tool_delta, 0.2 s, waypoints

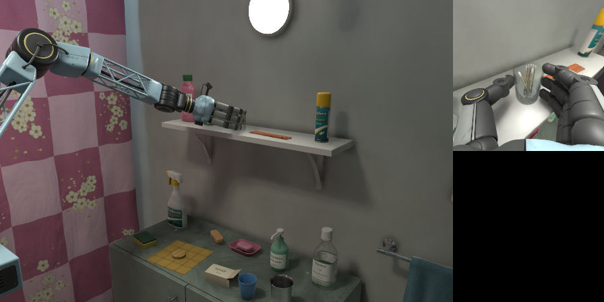R 36 243 1455, 93 29 22, 23 0 -97, 51, tips 0 -39 176, 30 34 178, 0 36 178, -30 34 178. Camera 805, 0 25 97, 100 1 0

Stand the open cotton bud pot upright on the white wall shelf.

R499501502500500500503t500498500i500501500m500501500r500501500
